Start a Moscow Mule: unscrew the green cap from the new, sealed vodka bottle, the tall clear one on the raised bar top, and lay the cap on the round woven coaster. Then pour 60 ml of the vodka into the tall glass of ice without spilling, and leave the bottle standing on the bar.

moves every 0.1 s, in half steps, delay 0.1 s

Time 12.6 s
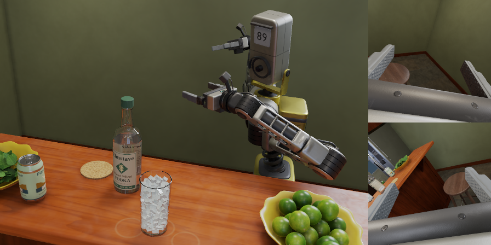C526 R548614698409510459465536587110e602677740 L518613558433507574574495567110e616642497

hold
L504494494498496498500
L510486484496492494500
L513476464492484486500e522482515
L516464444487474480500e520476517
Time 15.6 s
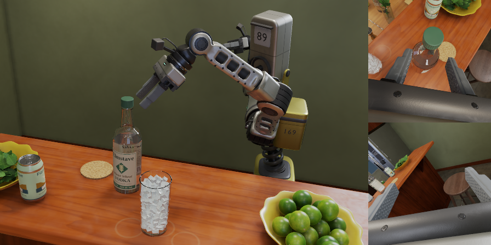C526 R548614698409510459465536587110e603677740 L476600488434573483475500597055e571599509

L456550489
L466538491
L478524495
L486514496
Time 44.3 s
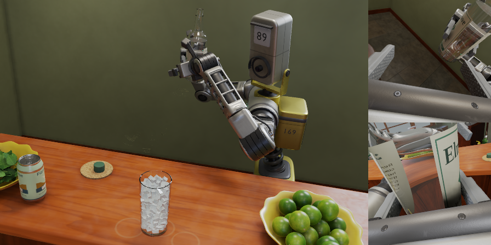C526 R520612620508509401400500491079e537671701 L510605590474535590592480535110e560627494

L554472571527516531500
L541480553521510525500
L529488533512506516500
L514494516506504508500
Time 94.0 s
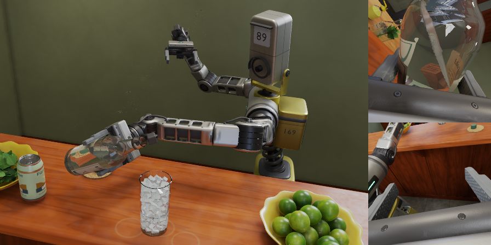C526 R506619650508531405400500491110e541662712 L449630465439505421458414527078e554624497

L498494490515500524500
L504496492513500522500
L508498496512500518500
L508494498510500516500
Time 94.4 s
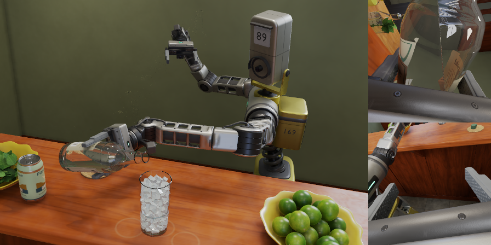C526 R506619650508531405400500491110e541662712 L448630462439503421473405517078e553627496

L508494500506500512500
L506494500504500508500
hold
L502494502
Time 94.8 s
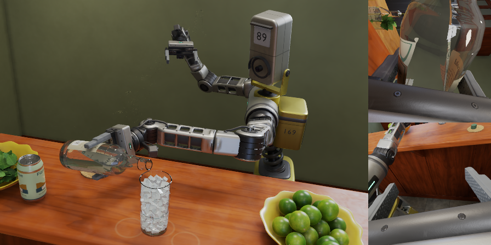C526 R506619650508531405400500491110e541662712 L449630462438503421479403513078e554630495

hold
hold
hold
hold
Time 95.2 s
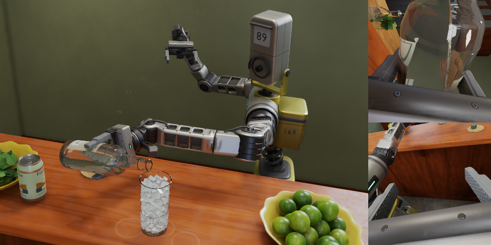C526 R506619650508531405400500491110e541662712 L449630462438503421479403513078e554630495

hold
hold
hold
hold
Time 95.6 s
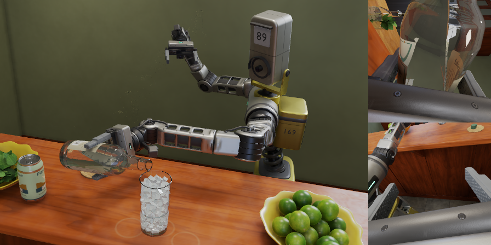C526 R506619650508531405400500491110e541662712 L449630462438503421479403513078e554630495

hold
hold
hold
hold
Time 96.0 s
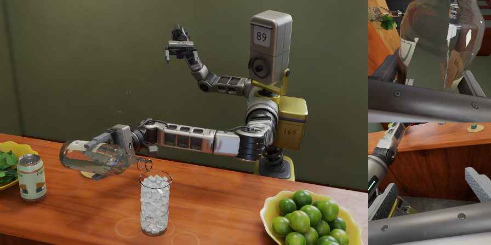C526 R506619650508531405400500491110e541662712 L449630462438503421479403513078e554630495

hold
hold
hold
hold
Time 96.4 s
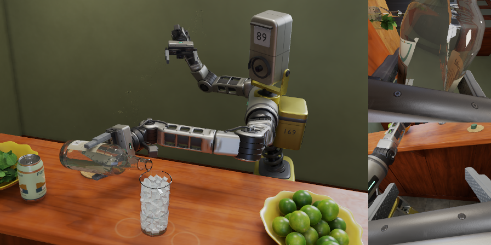C526 R506619650508531405400500491110e541662712 L449630462438503421479403513078e554630495

hold
hold
hold
hold
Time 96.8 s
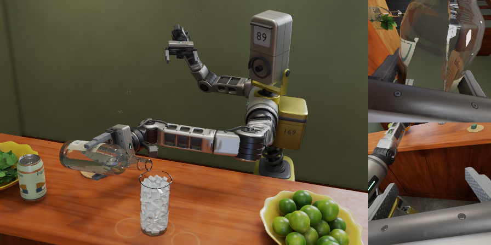C526 R506619650508531405400500491110e541662712 L449630462438503421479403513078e554630495

hold
L502478502506500510500
L500464504510500518500
L500460504511500520500
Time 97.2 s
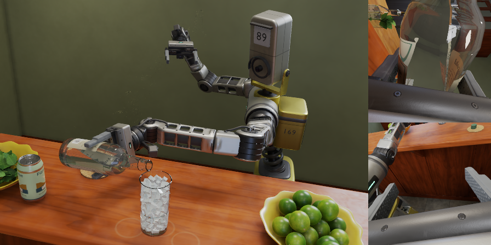C526 R506619650508531405400500491110e541662712 L449628461438502421483402510078e554629495

L500470504508500516500
L500482502506500510500
hold
hold
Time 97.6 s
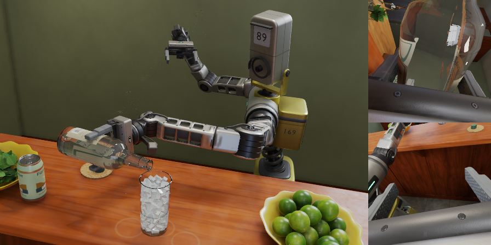C526 R506619650508531405400500491110e541662712 L448624462438501421492400505078e554628495

hold
hold
L502496502
L504502502496500496500
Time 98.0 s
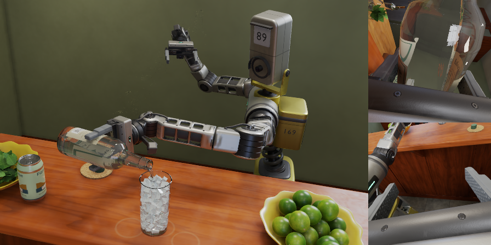C526 R506619650508531405400500491110e541662712 L448624462438501421492400505078e554628495

L504512502494500490500
L504522500490500486500
L504526500490500482500
L504518500492500488500
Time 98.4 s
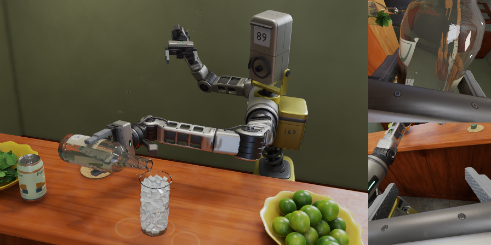C526 R506619650508531405400500491110e541662712 L449628462438502421483402511078e554629495

L504500502
hold
hold
hold
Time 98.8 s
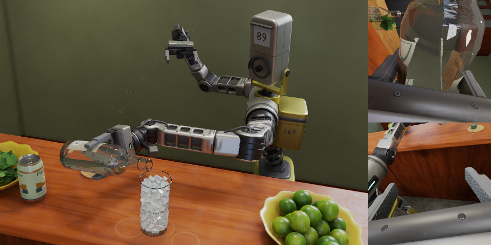C526 R506619650508531405400500491110e541662712 L449630462438502421479403514078e555630494

hold
hold
hold
hold
